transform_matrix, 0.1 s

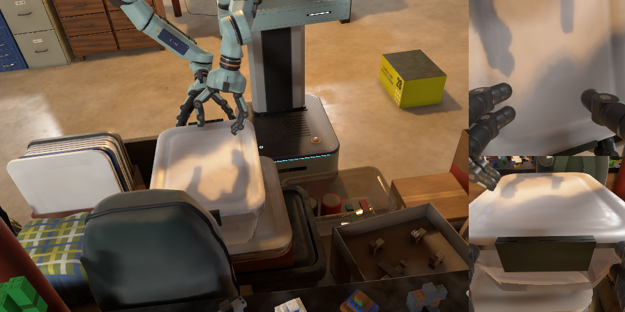R 556 -338 712, 93 0 -37, -3 -100 -7, 152, tips 0 -92 177, 15 91 178, -15 90 178. L 697 -287 790, 18 -31 -93, -6 -95 31, 80, tips 0 52 177, 15 -50 178, -15 -50 178. Camera 1677 -221 1456, -77 -3 -63, 6 99 -11
right matrix: 0.369 -0.031 0.929 0.556 -0.081 -0.997 -0.001 -0.338 0.926 -0.075 -0.370 0.712; gripper: 0.152; thumb: 0.000 -0.092 0.177; index: 0.015 0.091 0.178; middle: -0.015 0.090 0.178
left matrix: 0.983 -0.062 0.175 0.697 -0.005 -0.950 -0.312 -0.287 0.186 0.305 -0.934 0.790; gripper: 0.080; thumb: 0.000 0.052 0.177; index: 0.015 -0.050 0.178; middle: -0.015 -0.050 0.178

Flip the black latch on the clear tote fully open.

right matrix: 0.370 -0.030 0.929 0.556 -0.080 -0.997 0.000 -0.338 0.926 -0.075 -0.371 0.712; thumb: 0.000 -0.091 0.177; index: 0.015 0.090 0.178
left matrix: 0.982 -0.071 0.174 0.663 -0.018 -0.958 -0.287 -0.325 0.187 0.279 -0.942 0.789; gripper: 0.079; middle: -0.015 -0.050 0.177
